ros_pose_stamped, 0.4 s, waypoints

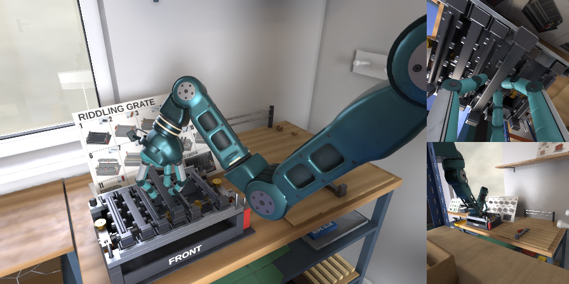R 377 339 137, 6 2 -100, 33 -94 0, 25, tips 0 -30 153, 14 8 149, -14 8 150. Base. Camera -205 324 562, 87 -15 -46, -18 -98 -1
pose: {position: {x: 0.3770, y: 0.3391, z: 0.1374}, orientation: {x: -0.985, y: -0.168, z: -0.033, w: 0.005}}
gripper: {position: 0.0250}
thumb: {thumb_x: 0.0000, thumb_y: -0.0305, thumb_z: 0.1526}
index: {index_x: 0.0137, index_y: 0.0079, index_z: 0.1494}
middle: {middle_x: -0.0139, middle_y: 0.0080, middle_z: 0.1495}
base: {forward: 0.0000, left: 0.0000, turn_left: 0.000}

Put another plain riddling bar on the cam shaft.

pose: {position: {x: 0.3770, y: 0.3393, z: 0.1357}, orientation: {x: -0.985, y: -0.172, z: -0.021, w: 0.008}}
gripper: {position: 0.0100}
thumb: {thumb_x: 0.0000, thumb_y: 0.0043, thumb_z: 0.1338}
index: {index_x: 0.0037, index_y: -0.0121, index_z: 0.1393}
middle: {middle_x: -0.0079, middle_y: -0.0110, middle_z: 0.1415}
